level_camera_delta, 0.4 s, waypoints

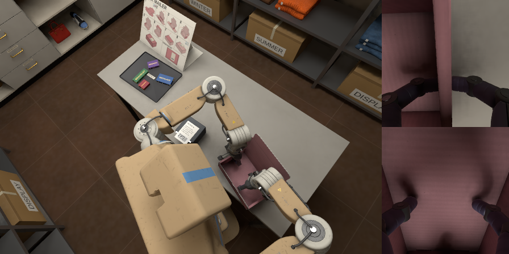R 177 1105 185, -9 98 15, -87 -1 -49, 72, tips 0 -45 146, 0 43 147. L 111 1104 308, 0 100 -1, -50 1 86, 4, tips 0 11 131, 0 -9 130. Base. Camera 1125, -8 91 40, 100 9 0

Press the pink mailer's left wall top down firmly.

R476487544521501511502t500499500i500501500 L500500499500500500496t500481484i500519488 B500500500
